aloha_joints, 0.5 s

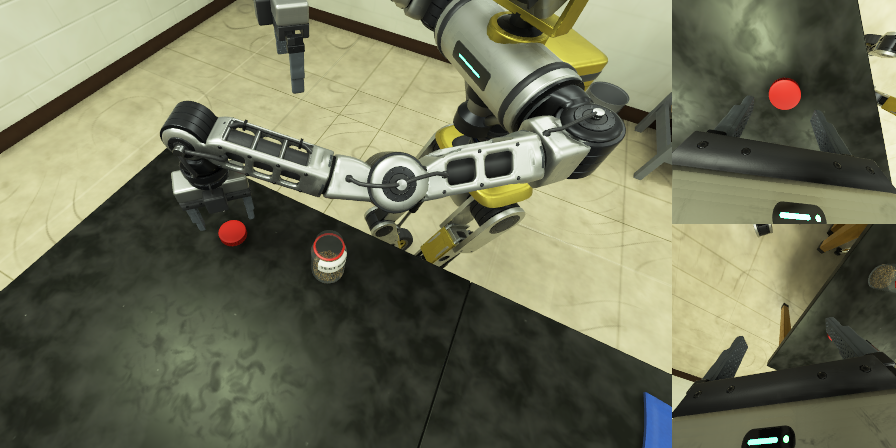R joints 109 21 -76 83 -73 112 -112, 435 -73 252, 0 0 -100, 0 100 0, 110. L joints 81 -2 -45 33 46 -104 117, 608 87 69, 1 0 -100, -100 -3 -1, 80. Torso joints 411. Camera 535 470 593, -20 -50 -84, -95 30 5
[1.415, -0.038, -0.793, 0.579, 0.801, -1.816, 2.046, 0.73, 1.903, 0.366, -1.328, 1.457, -1.283, 1.954, -1.956, 1.00, 0.411]

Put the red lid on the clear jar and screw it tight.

[1.435, -0.066, -0.790, 0.499, 0.798, -1.792, 2.033, 0.73, 1.903, 0.366, -1.327, 1.457, -1.282, 1.953, -1.956, 1.00, 0.411]
